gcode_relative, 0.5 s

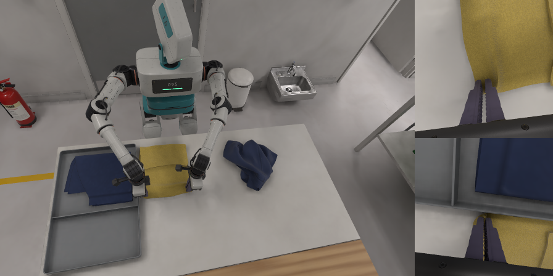R 608 -193 18, 1 9 -100, -100 3 0, 3. L 615 15 19, -1 -17 -99, -100 4 0, 7. Base. Camera 1085 -119 1194, -53 20 -83, 21 97 11

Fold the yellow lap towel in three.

T1 G91 G1 X-22.3 Y1.2 Z42.1 A0.2 B-0.2 C0.5 S0.0
T2 G91 G1 X-21.9 Y1.9 Z40.8 A0.5 B-0.3 C0.5 S5.3
